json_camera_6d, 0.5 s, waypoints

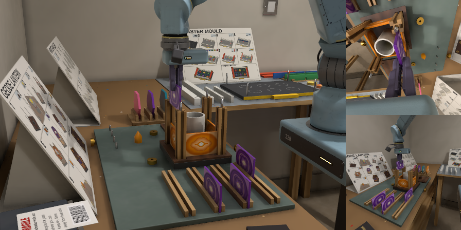R 5 -73 930, 0 96 29, -96 7 -26, 4. Base. Camera 406, 0 -96 -29
{"arm": {"position": [0.005, -0.073, 0.930], "rotation": [0.266, 0.280, -0.922, -0.964, 0.074, -0.256], "gripper": 0.004}, "base": [0.000, 0.000, 0.000]}

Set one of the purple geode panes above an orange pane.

{"arm": {"position": [0.005, -0.036, 0.941], "rotation": [0.267, 0.280, -0.922, -0.964, 0.074, -0.257], "gripper": 0.000}, "base": [0.000, 0.000, 0.000]}
